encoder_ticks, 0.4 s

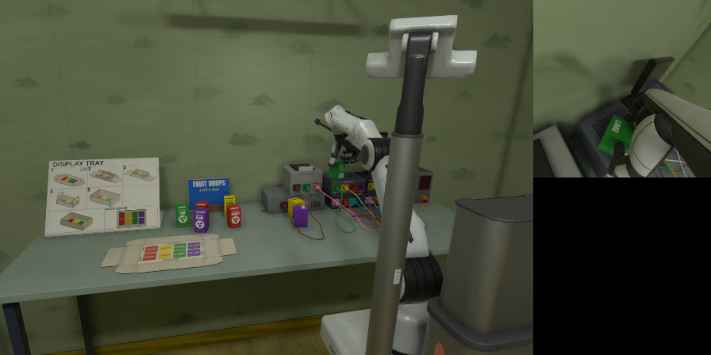R joints 6 36 50 -49 78 45, 830 -151 1019, 20 10 -98, 44 -90 0, 26, tips 23 33 155, 24 96 156, 9 64 89, -14 60 80, -31 59 72. Torso joints 344. Base. Camera -556 524 1391, 94 -22 -27, -22 -97 1
2113,2452,2618,1485,2937,2564,26,23,33,155,24,96,156,9,64,89,-14,60,80,-31,59,72,344,0,0,2048

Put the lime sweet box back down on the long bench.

2116,2332,2768,1492,2902,2590,10,23,40,153,25,90,155,9,64,88,-14,60,80,-31,59,72,344,0,0,2048
